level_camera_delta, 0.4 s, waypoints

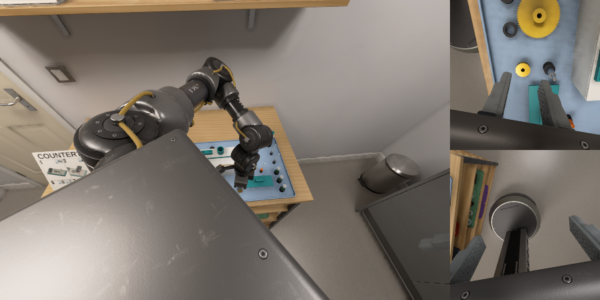R 409 340 -12, 0 100 0, 62 0 -78, 110. L 66 652 298, 0 100 0, 18 0 98, 36. Base. Head 52 54. Camera 733, 0 81 59, 100 0 0

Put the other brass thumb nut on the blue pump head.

R500500500 L504560497500497499500 B500500500 E499500
